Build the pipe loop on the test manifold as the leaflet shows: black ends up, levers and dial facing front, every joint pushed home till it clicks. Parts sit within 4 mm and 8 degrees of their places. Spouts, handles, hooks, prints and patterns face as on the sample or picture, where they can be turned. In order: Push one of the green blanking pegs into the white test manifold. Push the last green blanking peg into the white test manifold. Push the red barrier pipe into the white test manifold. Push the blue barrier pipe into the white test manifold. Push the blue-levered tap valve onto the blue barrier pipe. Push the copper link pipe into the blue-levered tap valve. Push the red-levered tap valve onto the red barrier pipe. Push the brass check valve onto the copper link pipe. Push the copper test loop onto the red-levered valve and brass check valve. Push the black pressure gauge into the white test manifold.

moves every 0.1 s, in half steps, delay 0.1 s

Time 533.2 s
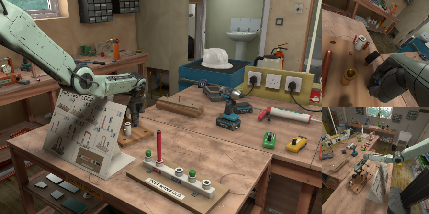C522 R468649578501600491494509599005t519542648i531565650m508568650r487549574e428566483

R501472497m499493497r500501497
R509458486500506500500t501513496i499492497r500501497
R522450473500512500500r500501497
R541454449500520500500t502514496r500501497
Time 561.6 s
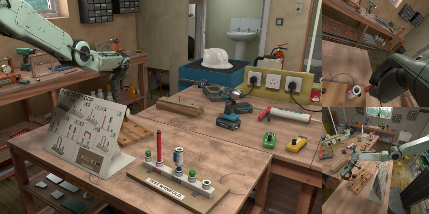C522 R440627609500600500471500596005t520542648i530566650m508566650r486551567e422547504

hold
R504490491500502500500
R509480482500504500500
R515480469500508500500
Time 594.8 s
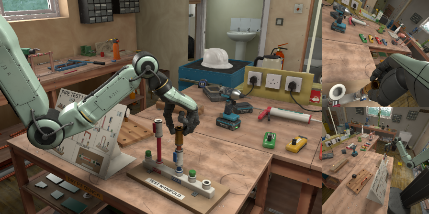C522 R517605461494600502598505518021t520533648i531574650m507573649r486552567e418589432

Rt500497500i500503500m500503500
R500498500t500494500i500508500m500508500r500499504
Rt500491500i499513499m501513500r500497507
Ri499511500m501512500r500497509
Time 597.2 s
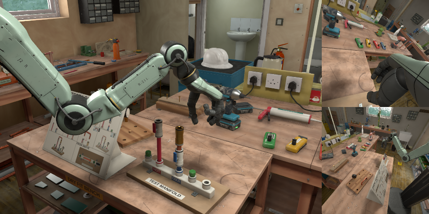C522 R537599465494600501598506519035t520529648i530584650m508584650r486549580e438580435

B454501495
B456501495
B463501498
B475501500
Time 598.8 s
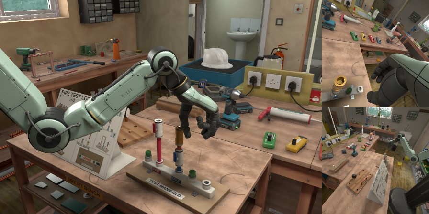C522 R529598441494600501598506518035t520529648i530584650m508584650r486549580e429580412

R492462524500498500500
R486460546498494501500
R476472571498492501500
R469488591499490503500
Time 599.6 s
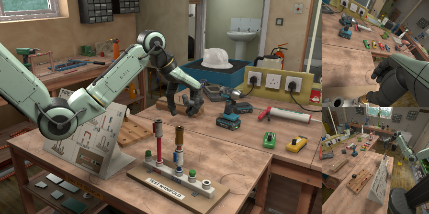C522 R518591470492600499596508528035t520529648i530584650m508584650r486549580e430577423

R455526590499490503500
R452528589498490501500
R451530587500490500500
R450532585501490502500
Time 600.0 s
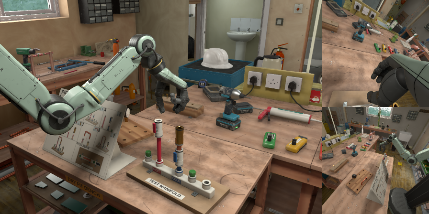C522 R506598492491600497593510536035t520529648i530584650m508584650r486549580e424577433

R447532584499490503500
R446530583499492503500
R444530582501492502500
R441530581501490502500
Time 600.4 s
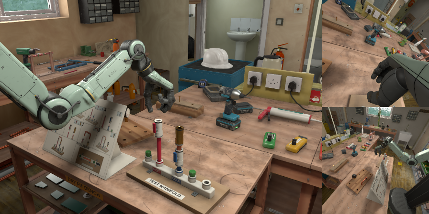C522 R496605508489599495590512542035t520529648i530584650m508584650r486549580e420577438

R439530577500490500500
R438530576500490500500
R435530575499490503500
R435530575499492503500
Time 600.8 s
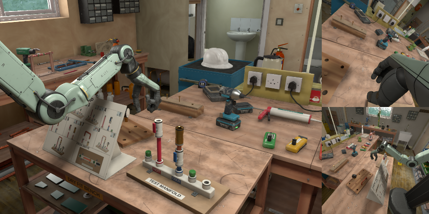C522 R480612528489599493586513549035t520529648i530584650m508584650r486549580e414575446

R434532571501492502500
R431532570501490502500
R428532570501490502500
R427532568501492502500
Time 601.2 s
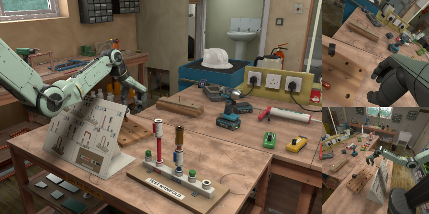C522 R467619542488599491583515554035t520529648i530584650m508584650r486549580e410574452

R427534563501492502500
R426536562499490503500
R425538560499490503500
R426536557501492502500
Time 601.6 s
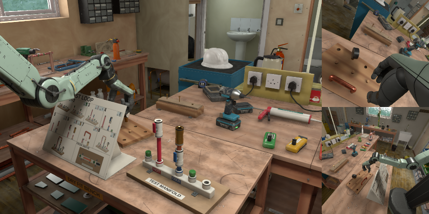C522 R450627556487599489578517560035t520529648i530584650m508584650r486549580e405570460

R435536548501494502500
R449534536500494500500
R468532521
R487528509
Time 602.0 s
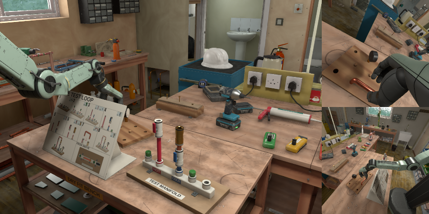C522 R436636566487598488575517564035t520529648i530584650m508584650r486549580e400564468

R497514504
R500504500
hold
hold
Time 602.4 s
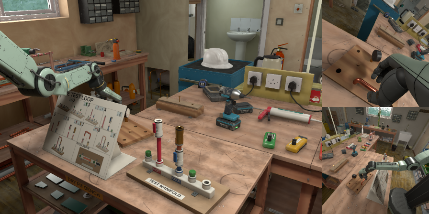C522 R436638567487599488575517564035t520529648i530584650m508584650r486549580e400564469

R502516499t500502500i500497500m500498500
R504532498501500502500t500505500i500494500m500495500
R502532499i500494500m500495500
R500522500t500504500i500494500m500495500
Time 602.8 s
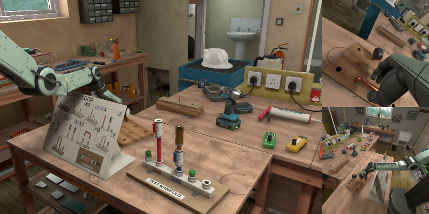C522 R436643567486598489575518564027t520533648i530579650m508580650r486549580e401563470

R499512498t500503500i500494500m500495500
Rt500503500i500494500m500495500
Rt500503500i500493499m500495500
Rt500503500i500493499m500495500
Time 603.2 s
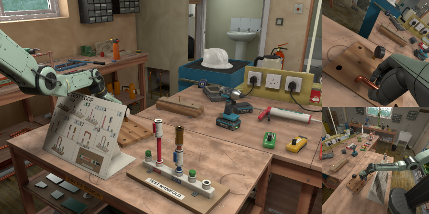C522 R436645566486598489575517564017t520536648i530571650m508574650r486549580e401563470

Rt500504500i500494500m500495500
Rt499499500i501500500m500495500
R500500500i500501500m500495500
Rm500494500
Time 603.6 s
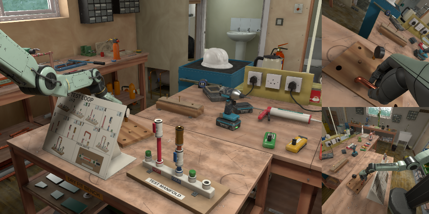C522 R436645566486598489575517564014t520536649i531569650m508568650r486549580e401563470

Rt500507499i499496499m500499499
Rt501517496i499491498m500496497r500500497
Rt503525493i498488496m499492495
Rt503524492m499490494r500500496
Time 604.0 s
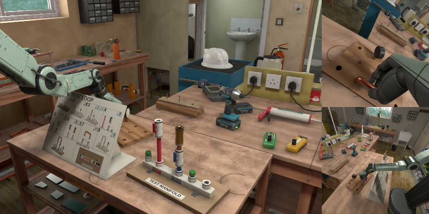C522 R436645567486598489575517564010t520538649i531567650m508568650r486549578e401563470

Ri497487495m499489494r500500497
Rr500500497
R500498500m499489495r500500497
R500488500r500501497
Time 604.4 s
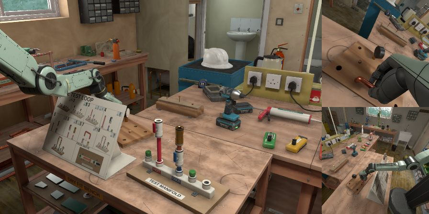C522 R436645566486598489575518564009t520539649i530567650m508567649r486549574e401563470

R502472499
R507454496r500501497
R514440488
R533434473500498500500r500501497
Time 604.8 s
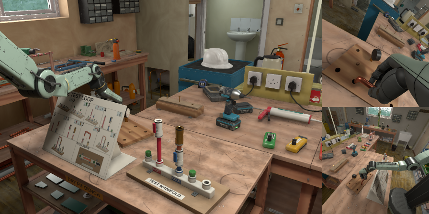C522 R438635565487599489575517564009t520539649i530567650m508567650r486550570e401566467

R552436457
R561442445498496501500
R564446441r500501499
R566450440500496500500
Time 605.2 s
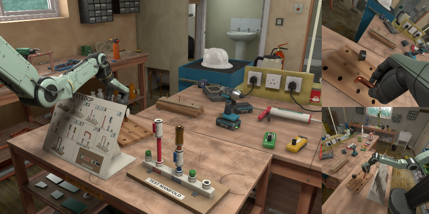C522 R450622554487599489574517566009t520539649i530567650m508567650r486551568e405571459

R564454437
R563456435498498501500
R562458433498496501500
R563458431
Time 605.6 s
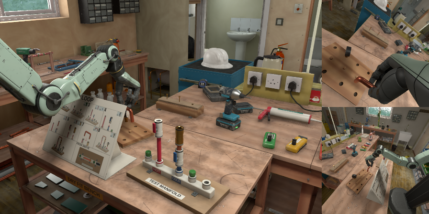C522 R463613542487599489572517567009t520539649i530567650m508567650r486552568e409573453

R562460429498498501500
R559460428498496501500
R557460427498496501500
R556460425
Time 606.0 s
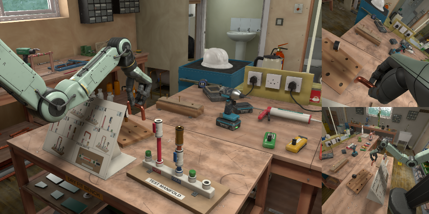C522 R478603524487599489570517569009t520539649i530567650m508567650r486552568e417575445

R554460426498496501500
R551460426
R551460421500496500500
R550462419
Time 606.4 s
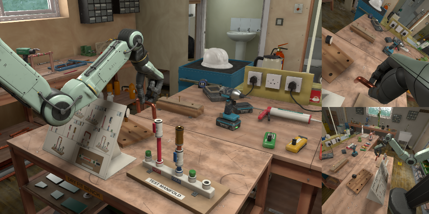C522 R489594506487599489568517571009t520539649i530567650m508567650r486552568e424575438

R547462421497498499500
R544462420497496499500
R543462419498496501500
R541464415498496501500
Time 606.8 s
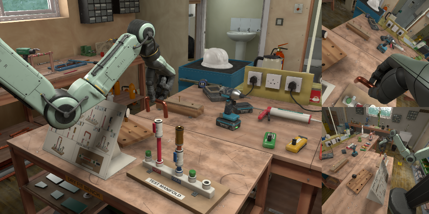C522 R500586488488599488566517573009t520539649i530567650m508567650r486552568e431574432

R539468416
R534476423500498500500i498486495m500490496
R526484439500498500500
R515500460498498501500
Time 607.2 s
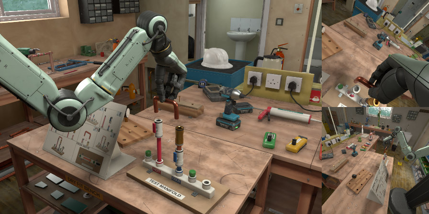C522 R507580473488599488565517574009t520539649i531567650m508567650r486552568e436572426

R508512480
R502512495
hold
R500498500
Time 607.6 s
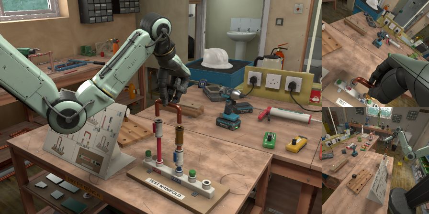C522 R508582469488598487564518574009t520539649i532566650m509567650r486552568e437573424

hold
hold
hold
R502508504497504499500
R506518506495506498500
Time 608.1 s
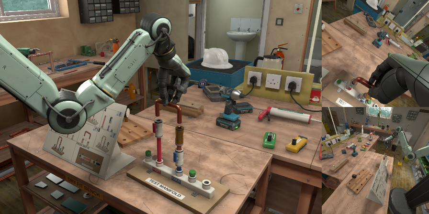C522 R508582468488598487565518574009t520539649i532566650m509567650r486552568e437573424

R505520504
R501516502500502500500
R500512500
R499510498
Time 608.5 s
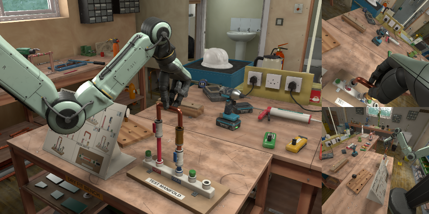C522 R509586469488598485567519572009t520539649i532566650m509567650r486552568e436573424

R499510498
R498514501
hold
Rt504525492
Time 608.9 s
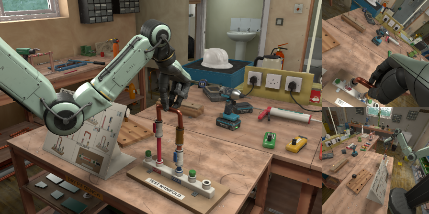C522 R509587469489598486567518572009t519537649i531565650m509566650r486552568e435574424

hold
hold
R500502500
R501494502496500502500
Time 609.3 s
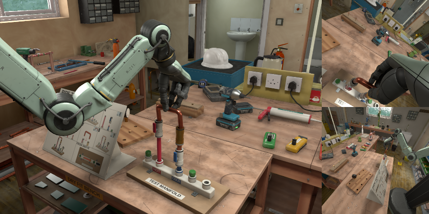C522 R509587469488598485567519572009t519537649i531565650m509566650r486552568e435574424

R503494505489504508500
R505494509482506514500
R504496507487502509500t505525492
hold
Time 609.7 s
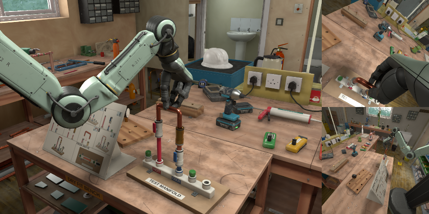C522 R510586470481595476567530568009t520538649i531565650m509566650r486552568e439569428

R497498499500500500500
hold
hold
R501504502
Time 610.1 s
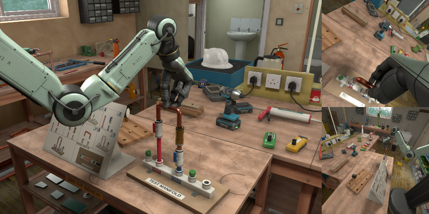C522 R509586470481595476567530568009t520538649i532565650m509566650r486552568e439569428

R501508502
R500512500
R499510498
R499506498
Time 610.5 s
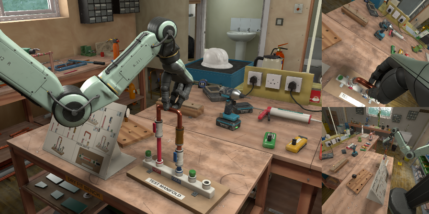C522 R510588470481595476567530568009t520538649i532565650m509566650r486552568e439570428

hold
hold
hold
R498508501
R498516501
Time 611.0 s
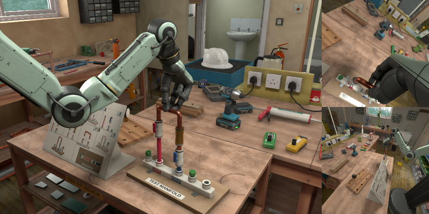C522 R510588470481595476567530568009t520538649i532565650m509566650r486552568e438571428

R498518501
R496516502t506525491i496487494
R498510501
R498504501
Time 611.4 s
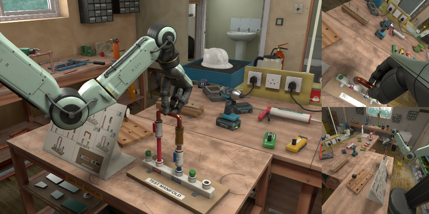C522 R509592470481595476567530568009t520538649i531565650m509566650r486552568e437572427

R498506501
R498508501
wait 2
R497502499t503513497i499494498m499496498
R496498497t500500501i500499500m500499500
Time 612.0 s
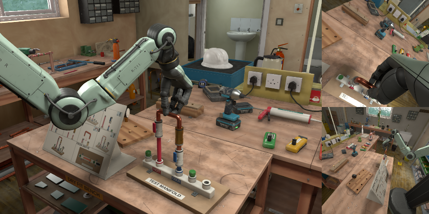C522 R509592470481595476567530568009t520538649i530565650m509566650r486552568e437572427

R494496497t500499500i500501500m500501500
R493496495502500499500
R493492495510498493500t501500499i500501499m500501499
R494488494518496486500t500499500i500501500m500501500
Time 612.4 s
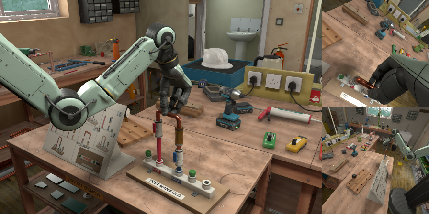C522 R508591469481596477567530568013t519536649i530567650m509568650r486552568e436572427

R496486493521496484500t500495500i500505500m500505500r500500501
R497488495521496484500t500497500i500508500m500508500r500498505
R498490496521496484500t500500499r500497508
R498490496519496485500t500503500r500497508
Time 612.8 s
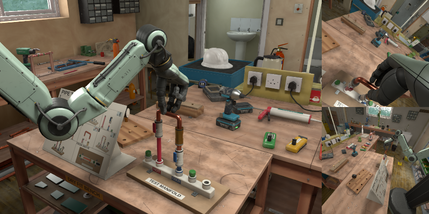C522 R508589469493599491567511574020t519533649i530571650m509573650r486551569e430578421

R498494496511496492500t500503500r500499506
Rr500500504
hold
Rr500500502
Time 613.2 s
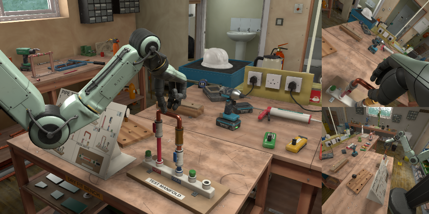C522 R508588469500600500565500576021t520536649i530575650m509576650r486548578e427580417

hold
hold
R498500501t500504500i500498500m499496500
Rt500505500i500496500m499495500
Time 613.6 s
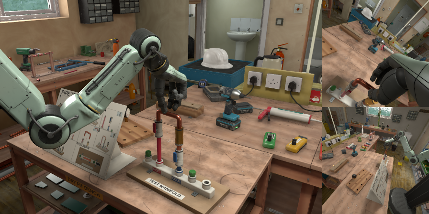C522 R508588469500600500565500576021t520536649i530575650m509576650r486548580e427580417

R500502500t500505500m500495500
Rt500505500i500496500m500495500
Rt500504500i500496500m500495500
R500500500t500504500i500496500m500495500
